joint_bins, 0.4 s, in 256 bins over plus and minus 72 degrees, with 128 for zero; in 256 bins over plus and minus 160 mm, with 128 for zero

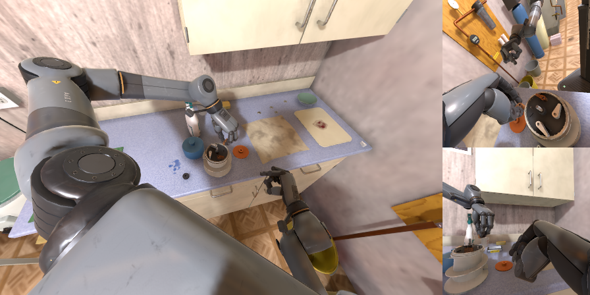R joints -18 34 -44 124 -13 -4 62, 402 18 140, 26 79 -55, 81 12 57, 0, tips 24 44 80, 23 47 124, 6 44 75, -13 40 67. L joints 56 87 -77 103 -49 55 96, 454 214 166, 0 1 -100, 3 100 1, 5, tips 16 -36 123, 25 -58 125, 6 -57 124, -13 -40 61. Torso joints 778. Base. Head 30 54. Camera 112 36 644, 51 29 -81, 50 -87 0

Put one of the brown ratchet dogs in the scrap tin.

127 128 128 128 128 129 128 0 128 128 128 128 128 128 128 128 128 128 128 128 144 98 123 93 119 181 73 0 129 124 126 128 130 128 128 129 127 128 128 127 130 128 128 128 128 128
